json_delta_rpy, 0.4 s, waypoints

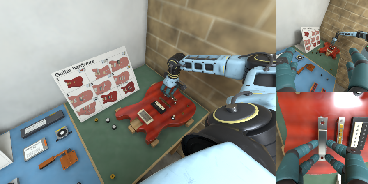R 398 -494 88, 1 0 -100, 1 100 0, 13, tips 19 -14 130, 19 15 131, -19 14 131, -19 -14 131. L 353 362 359, 36 -92 -14, -85 -38 37, 112, tips 19 66 131, 19 -66 131, -19 -66 131, -19 66 131. Base. Head -38 49. Camera 114 -48 664, 52 -40 -75, -61 -79 0

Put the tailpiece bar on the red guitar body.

{"right": {"position": {"x": -2.7, "y": 0.0, "z": -1.3}, "rotation": {"roll": 0.0, "pitch": 0.5, "yaw": 0.6}, "grip": 0.00, "thumb": {"thumb_x": 0.0, "thumb_y": 7.0, "thumb_z": -3.0}, "index": {"index_x": 0.0, "index_y": -13.3, "index_z": -5.3}, "middle": {"middle_x": 0.0, "middle_y": -13.4, "middle_z": -5.0}, "ring": {"ring_x": 0.0, "ring_y": 15.1, "ring_z": -6.0}}, "left": {"position": {"x": -0.6, "y": 0.4, "z": 0.0}, "rotation": {"roll": 0.0, "pitch": 0.1, "yaw": 0.0}}, "base": {"forward": 0.2, "left": -0.2, "turn_left": 0.0}}
